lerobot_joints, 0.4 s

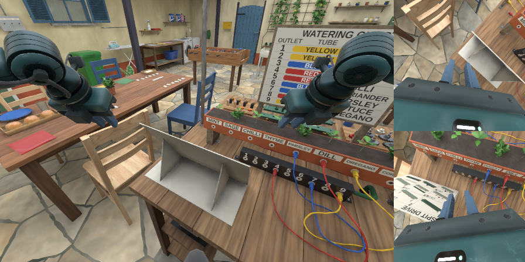R joints 137 58 -122 119 89 -71 59, 475 -254 350, 50 -1 -86, 0 -100 1, 25. L joints 119 60 -100 118 -96 81 -123, 480 247 350, 50 0 -87, -1 -100 -1, 25. Torso joints 484. Base. Head 0 35. Camera 117 0 579, 82 0 -58, 0 -100 0
{"right_j1.pos": 137.5, "right_j2.pos": 58.3, "right_j3.pos": -122.0, "right_j4.pos": 119.3, "right_j5.pos": 89.3, "right_j6.pos": -70.9, "right_j7.pos": 58.6, "right_grip.pos": 23, "left_j1.pos": 118.8, "left_j2.pos": 60.2, "left_j3.pos": -99.9, "left_j4.pos": 118.0, "left_j5.pos": -95.6, "left_j6.pos": 80.6, "left_j7.pos": -122.6, "left_grip.pos": 22, "t1.pos": 484.0, "forward.pos": 0.0, "left.pos": 0.0, "turn_left.pos": 0.0, "pan.pos": -0.1, "tilt.pos": 35.4}

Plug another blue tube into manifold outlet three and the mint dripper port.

{"right_j1.pos": 137.5, "right_j2.pos": 58.4, "right_j3.pos": -122.0, "right_j4.pos": 119.3, "right_j5.pos": 89.3, "right_j6.pos": -70.9, "right_j7.pos": 58.6, "right_grip.pos": 23, "left_j1.pos": 118.0, "left_j2.pos": 58.5, "left_j3.pos": -99.5, "left_j4.pos": 117.8, "left_j5.pos": -95.3, "left_j6.pos": 80.3, "left_j7.pos": -117.2, "left_grip.pos": 41, "t1.pos": 484.0, "forward.pos": -0.1, "left.pos": 0.0, "turn_left.pos": 0.0, "pan.pos": -0.2, "tilt.pos": 35.4}
